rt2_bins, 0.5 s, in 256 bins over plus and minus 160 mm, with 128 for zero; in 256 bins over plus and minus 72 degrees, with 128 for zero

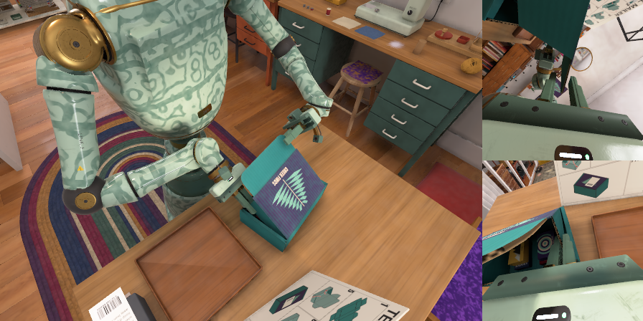R 444 -128 100, 85 0 -53, -5 -99 -9, 3. L 408 61 186, 1 -100 -1, 59 0 81, 25. Base. Camera 630 -404 746, -39 47 -79, 77 63 0

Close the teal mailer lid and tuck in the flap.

0 100 118 155 121 130 134 208 128 128 128 128 128 128 254 128 128 128
